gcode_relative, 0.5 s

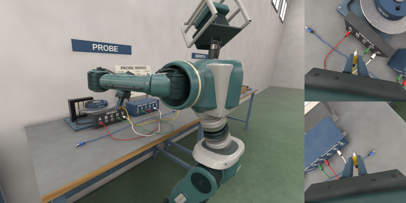R 531 -294 172, 39 -19 -90, -42 -91 1, 14. L 540 181 163, 37 19 -91, 47 -88 1, 13. Base. Camera -268 647 436, 70 -67 -26, -69 -73 1

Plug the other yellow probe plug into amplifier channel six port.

T1 G91 G1 X31.5 Y24.1 Z-63.5 A0.2 B0.0 C20.3 S0.0
T2 G91 G1 X23.7 Y-3.9 Z-55.3 A0.3 B-0.1 C-20.8 S6.7
